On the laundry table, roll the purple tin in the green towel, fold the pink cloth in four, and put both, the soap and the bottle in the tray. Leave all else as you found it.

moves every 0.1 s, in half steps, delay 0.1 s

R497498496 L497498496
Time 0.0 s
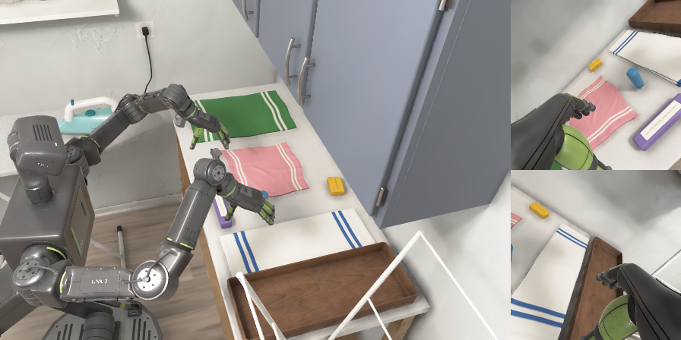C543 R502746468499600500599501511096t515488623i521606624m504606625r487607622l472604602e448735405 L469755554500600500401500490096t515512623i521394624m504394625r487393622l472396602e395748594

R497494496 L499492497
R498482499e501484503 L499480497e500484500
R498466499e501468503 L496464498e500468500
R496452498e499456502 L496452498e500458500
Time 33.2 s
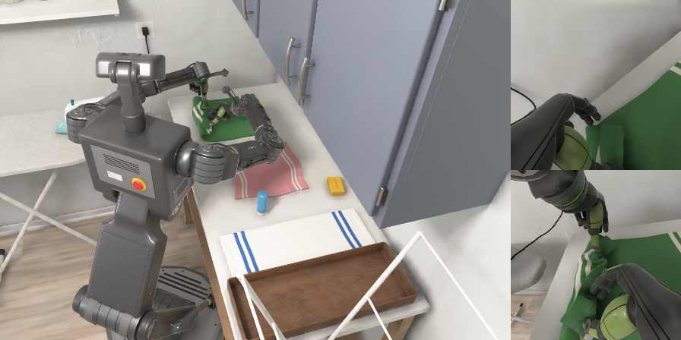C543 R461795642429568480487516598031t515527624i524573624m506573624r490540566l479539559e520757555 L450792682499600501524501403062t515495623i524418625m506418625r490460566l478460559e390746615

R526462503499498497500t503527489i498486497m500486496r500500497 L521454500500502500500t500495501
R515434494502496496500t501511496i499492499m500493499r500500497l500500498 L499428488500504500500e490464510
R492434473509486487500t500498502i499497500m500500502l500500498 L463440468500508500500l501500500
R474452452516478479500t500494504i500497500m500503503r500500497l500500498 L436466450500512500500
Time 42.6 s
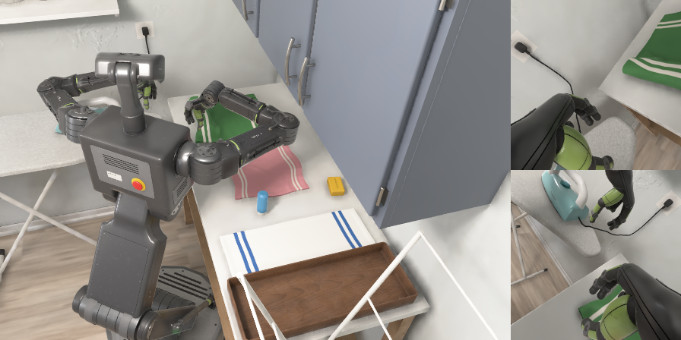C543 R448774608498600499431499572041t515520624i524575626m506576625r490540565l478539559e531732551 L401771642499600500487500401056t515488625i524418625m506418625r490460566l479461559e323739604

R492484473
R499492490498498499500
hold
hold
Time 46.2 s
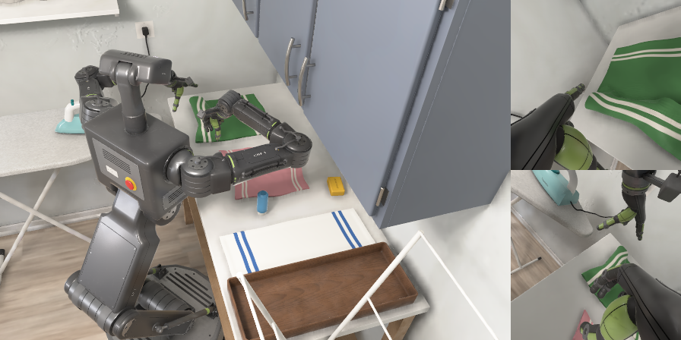C543 R470770591500600500448500585045t515517624i523576625m506577625r490540566l479539560e538729521 L438771643499600501460500408096t511516621i527357598m504344599r490460566l479461559e350740626

Lm500501501 B502502423
B502502421
Li500501501m500497497 B502502420
Li500502502 B502502420
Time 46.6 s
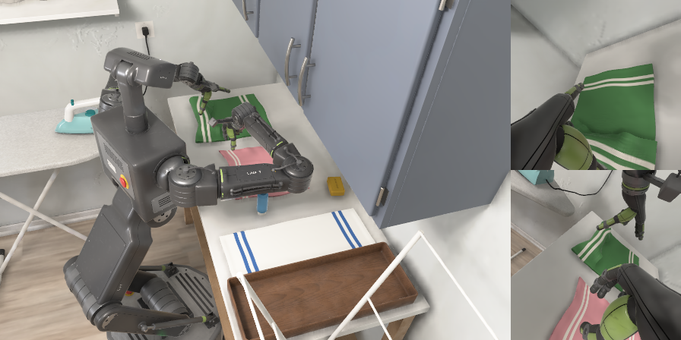C543 R487770577500600500470500595045t515517624i523576625m506577625r490540566l479539560e537729494 L468771636500600501440500420096t511516621i527354594m504347603r490460566l479461559e378740640

Li500502502m500498497 B502502421
Lm500502502 B502502424
B502502427
B502502431
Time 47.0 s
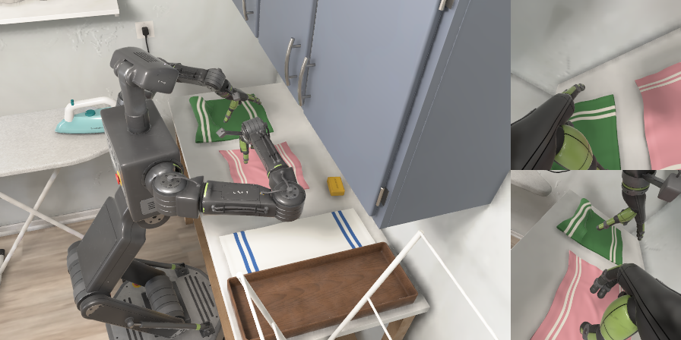C543 R500770560500600500493500600045t515517624i523576625m506577625r490540566l479539560e529729467 L496771621500600501422500437096t511516621i527356597m504345600r490460566l479461559e410740646

B502502437
B501501443
B501501450
B501501458
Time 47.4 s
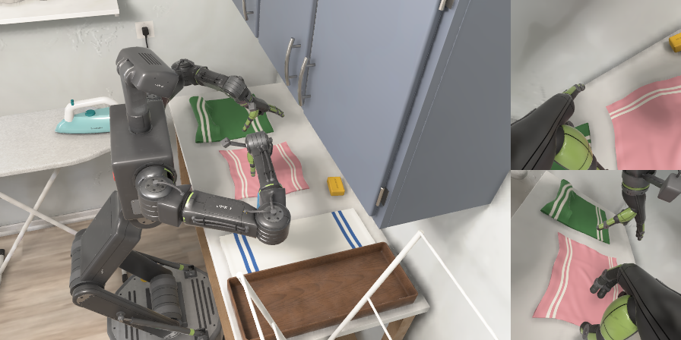C543 R508770544500600500512500599045t515517624i523576625m506577625r490540566l479539560e517729446 L515771605500600501412500453096t511516621i527356597m504346601r490460566l479461559e437740646

B501501466
B501501475
B501501484
hold
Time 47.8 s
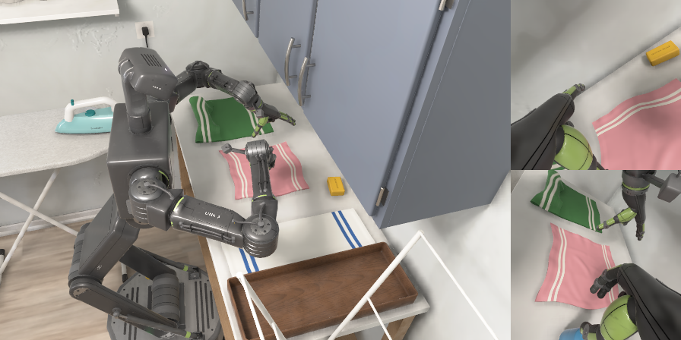C543 R510770536500600500521500598045t515517624i523576625m506577625r490540566l479539560e510729436 L523771596500600501408500461096t511516621i527356597m504346601r490460566l479461559e451740644

hold
hold
hold
hold
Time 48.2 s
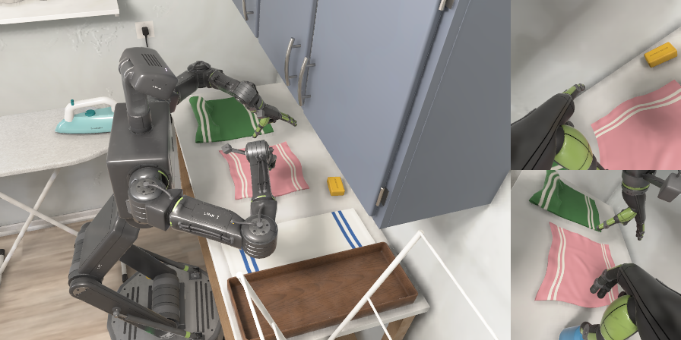C543 R510770536500600500522500598045t515517624i523576625m506577625r490540566l479539560e509729436 L524771595500600501408500462096t511516621i527356597m504346601r490460566l479461559e452740643

hold
L470498513498502504500
L440500531497502510500
L414502546495502513500
L394504557495504518500
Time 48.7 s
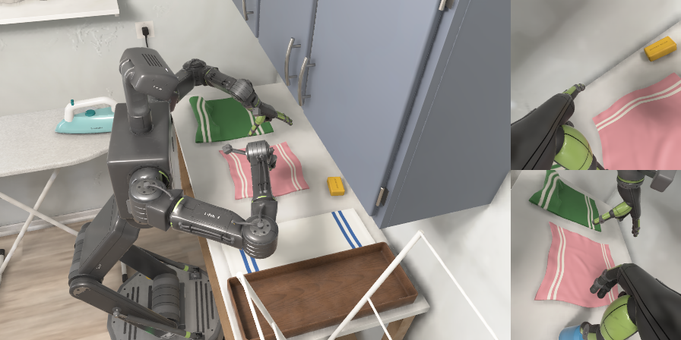C543 R511770536500600500522500598045t515517624i523576625m506577625r490540566l479539560e509729436 L518771599497600500407497462096t511516621i527356597m504346601r490460566l479461559e446738646

L387504562494504519500
L387502562492504519500
L388502560492504519500
L388502560494504519500
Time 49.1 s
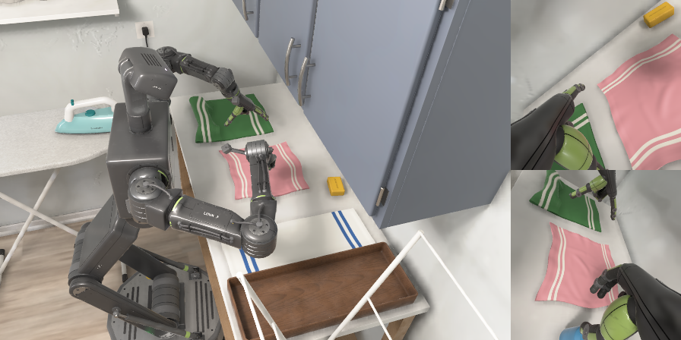C543 R510770536500600500522500598045t515517624i523576625m506577625r490540566l479539560e509729436 L493773612484599495408483466096t511516621i527356597m504346601r490460566l479461559e416727651

L388504560494504519500e370446459
L390504561492504519500
L392502562492504519500
L389502563494504519500
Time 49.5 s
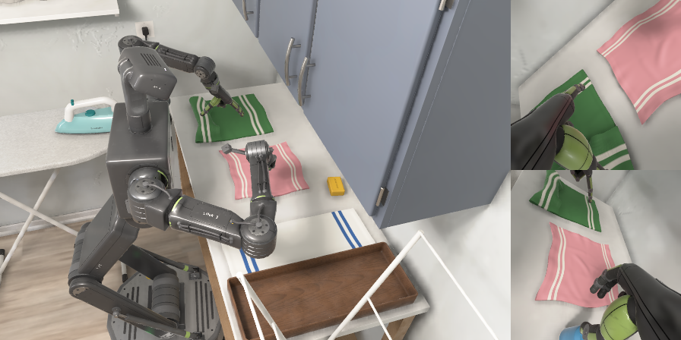C543 R510770536500600500522500598045t515517624i523576625m506577625r490540566l479539560e509729435 L469774626470595491410469470096t511516621i527356597m504346601r490460566l479461559e387715643

L389504563494504519500e427474442
L390504561494506519500e440482447
L393504558495506518500e450488453
L402504556496504516500e460492460
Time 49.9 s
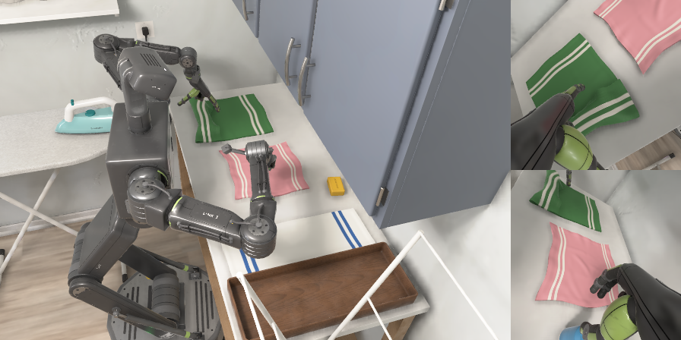C543 R510770536500600500522500598045t515517624i523576625m506577625r490540566l479539560e509729436 L444775640457589488414455475096t511516621i527356597m504346601r490460566l479461559e369708630

L424502543495504513500
L449500527497504510500
L475498512
L492498502501500503500
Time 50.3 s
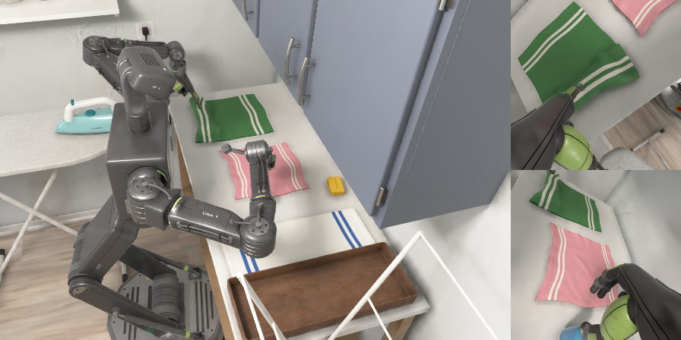C543 R510770536500600500522500598045t515517624i523576625m506577625r490540566l479539560e509729436 L426776650448584486418446479096t511516621i527356597m504346601r490460566l479461559e363707623

hold
hold
hold
hold
